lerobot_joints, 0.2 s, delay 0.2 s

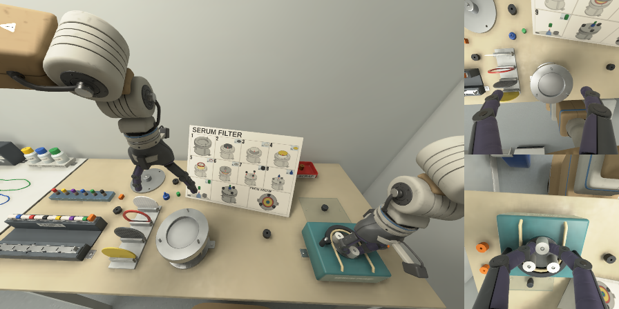R joints 119 52 -122 136 -71 4 79, 284 -314 97, 1 0 -100, -2 100 0, 15, tips 0 -15 146, 0 17 146. L joints 132 23 -113 109 -72 33 -96, 363 190 230, 0 0 -100, 0 -100 0, 126, tips 0 75 146, 0 -74 147. Torso joints 473. Base. Camera 109 3 554, 78 4 -63, 4 -100 0
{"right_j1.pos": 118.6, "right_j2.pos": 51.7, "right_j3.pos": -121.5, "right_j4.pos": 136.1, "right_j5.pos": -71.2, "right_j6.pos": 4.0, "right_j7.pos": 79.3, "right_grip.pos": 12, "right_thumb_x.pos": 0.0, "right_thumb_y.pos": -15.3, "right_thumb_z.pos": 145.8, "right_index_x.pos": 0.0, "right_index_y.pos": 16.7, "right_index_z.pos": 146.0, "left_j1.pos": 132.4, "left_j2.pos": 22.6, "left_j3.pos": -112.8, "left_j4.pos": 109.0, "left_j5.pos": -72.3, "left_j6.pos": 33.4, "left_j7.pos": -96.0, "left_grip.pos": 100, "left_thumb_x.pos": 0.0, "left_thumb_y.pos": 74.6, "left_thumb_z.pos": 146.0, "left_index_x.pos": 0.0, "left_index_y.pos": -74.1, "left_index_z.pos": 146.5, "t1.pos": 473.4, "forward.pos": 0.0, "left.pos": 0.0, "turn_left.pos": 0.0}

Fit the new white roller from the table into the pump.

{"right_j1.pos": 118.6, "right_j2.pos": 51.8, "right_j3.pos": -121.6, "right_j4.pos": 136.1, "right_j5.pos": -71.2, "right_j6.pos": 3.9, "right_j7.pos": 79.2, "right_grip.pos": 18, "right_thumb_x.pos": 0.0, "right_thumb_y.pos": -19.8, "right_thumb_z.pos": 145.9, "right_index_x.pos": 0.0, "right_index_y.pos": 21.1, "right_index_z.pos": 146.3, "left_j1.pos": 132.4, "left_j2.pos": 22.6, "left_j3.pos": -112.8, "left_j4.pos": 109.0, "left_j5.pos": -72.3, "left_j6.pos": 33.4, "left_j7.pos": -95.9, "left_grip.pos": 100, "left_thumb_x.pos": 0.0, "left_thumb_y.pos": 74.6, "left_thumb_z.pos": 146.0, "left_index_x.pos": 0.0, "left_index_y.pos": -74.1, "left_index_z.pos": 146.5, "t1.pos": 473.4, "forward.pos": 0.1, "left.pos": 0.0, "turn_left.pos": 0.0}
